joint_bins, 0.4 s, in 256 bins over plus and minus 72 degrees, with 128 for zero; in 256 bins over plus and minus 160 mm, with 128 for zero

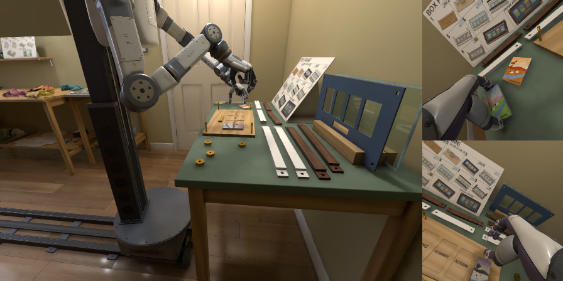R joints 7 18 -30 127 -5 -88 51, 471 -124 962, 12 15 -98, 97 -24 9, 30, tips 15 25 125, 24 69 125, 6 70 125, -10 40 66, -21 39 59. L joints 54 59 -94 91 32 -28 55, 537 311 818, 0 0 -100, -97 23 0, 75, tips 15 -3 125, 24 -93 126, 7 -93 125, -10 -40 59, -21 -40 54. Torso joints 810. Base. Camera 299 -889 1078, 5 92 -40, 100 -6 -3

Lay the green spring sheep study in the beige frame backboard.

132 139 146 122 151 142 124 80 128 128 128 128 128 128 128 128 128 128 128 128 128 128 128 137 135 129 143 136 118 124 160 128 130 129 128 127 128 128 128 128 128 128 127 128 127 126 128 128 128 128
